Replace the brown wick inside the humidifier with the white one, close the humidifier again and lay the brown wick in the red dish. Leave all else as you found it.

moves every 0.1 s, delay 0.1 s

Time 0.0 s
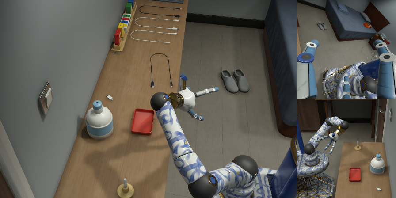C546 R561747496572546552561495421142t500418647i571541647m429541647e550747394

hold
R500498500
R500494500e500494500
R500488500e500487500
R500482501e500481500
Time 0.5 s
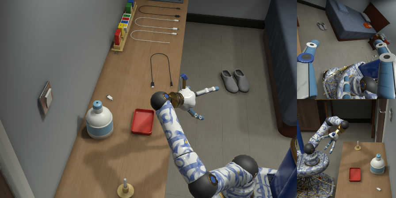C546 R561744496572546552561495421142t500418647i571541647m429541647e550745394

R500477500e500478501
R500472500e500476502
R500474500e500477501
R500478500e500478500
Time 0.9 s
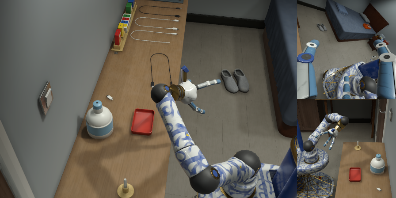C546 R561733496572546552561495421142t500418647i571541647m429541647e550735395

R500479500e500479500
R500479500e500479500
R501478500e500479500
R501480500e500479500
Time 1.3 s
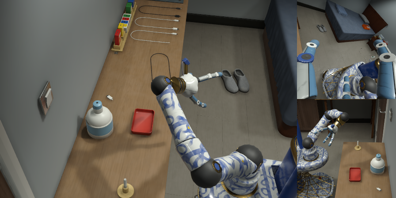C546 R561725496572546552561495421142t500418647i571541647m429541647e550726395

R500479500e500479500
R500479500e499479500
R500478500e499478500
R500478500e500477500
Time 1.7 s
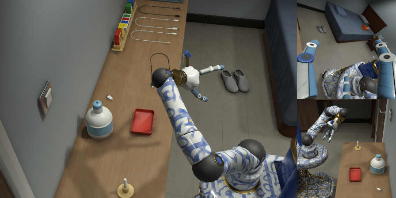C546 R561715496572546552561495421142t500418647i571541647m429541647e550717395

R500477501e500477501
R500478501e500478500
R500479500e500479500
R500482500e500481499
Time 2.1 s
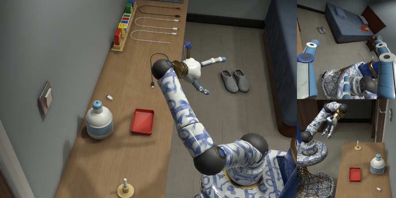C546 R561706496572546552561495421142t500418647i571541647m429541647e550708395

R500487500e500483498
R500493500
hold
hold
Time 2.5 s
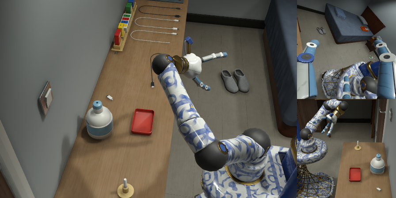C546 R561704496572546552561495421142t500418647i571541647m429541647e550703394

hold
hold
B500499500
B502492500
B504479500
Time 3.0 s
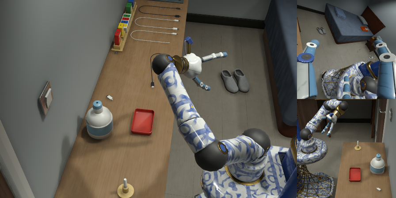C546 R561703497572546553561495421142t500418647i571541647m429541647e550703396

B506466500
B508456500
B510447501
B512440501
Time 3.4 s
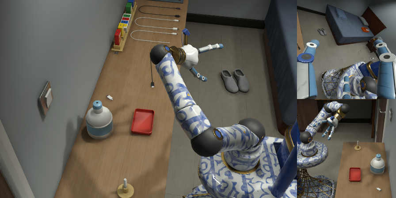C546 R558703517572546553561495421142t500418647i571541647m429541647e547703413

B512436500
B512435500
B511438500
B511443501
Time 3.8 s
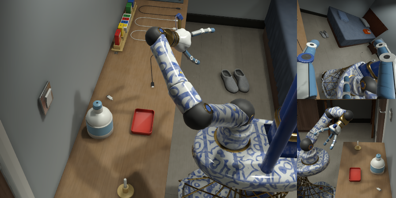C546 R554703544572546552561495421142t500418647i571541647m429541647e544703440

B509452500
B507462500
B505474500
B503487500
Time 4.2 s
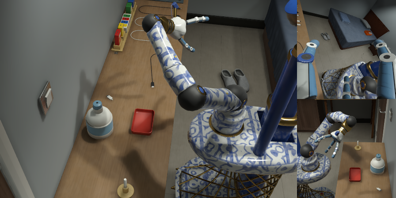C546 R552703559572546552561495421142t500418647i571541647m429541647e541703456

hold
hold
hold
hold
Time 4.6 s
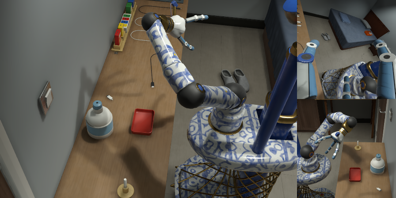C546 R552703559572546552561495421142t500418647i571541647m429541647e541703457

hold
R494503496498498501500t500502500i499499500m501499500
R485507491496496503500t500507500i494497500m506497500
R471513483493492507500t500512500i490494500m510494500
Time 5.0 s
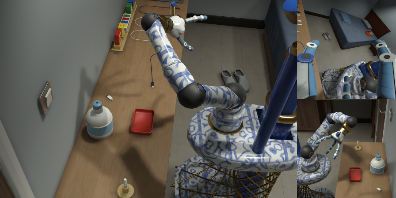C546 R549705557569549553563494423142t500421647i568539647m432539647e542703456

R460518476490489510500t500511500i490495500m509495500
R453522472488487511500t500508499i491495499m509495499e506502492
R450524471487486511500t500506500i491495500m509495500e504502494
R448524470486486512500t500505500i491494500m509494500
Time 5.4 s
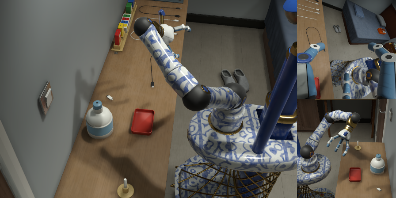C546 R529714546552565555577493436114t500434647i555532647m444532647e545703453

R449524470486486513500t500506500i490494500m510494500
R449524470486486513500t500507500i490494500m510494500
R448524470486486512500t500508500i490494500m510495500
R448525471486485513500t500508500i490494500m510494500
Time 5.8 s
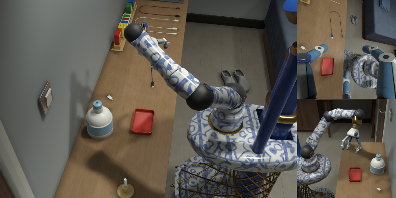C546 R507724534529582549589497454089t500443647i543525647m456525647e548700453

R449525471486485513500t500508500i490495500m510494500
R449524471486485513500t500508500i496498500m504497500
R448525471486486513500t500509500i496498500m504498500
R448525471485486513500t500507500i499499500m501500500
